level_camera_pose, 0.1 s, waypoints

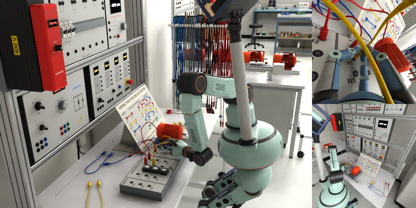R 21 796 1461, -68 16 71, 69 -18 70, 5, tips 0 -21 146, 5 0 146, -5 2 147. Base. Camera 881, -1 36 93, 100 3 0
R505699615432516571569482570005t500500500i500500500m500500500 B500500500

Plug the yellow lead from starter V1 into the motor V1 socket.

R505700615433525570568482571026t500524487i468485472m531483472
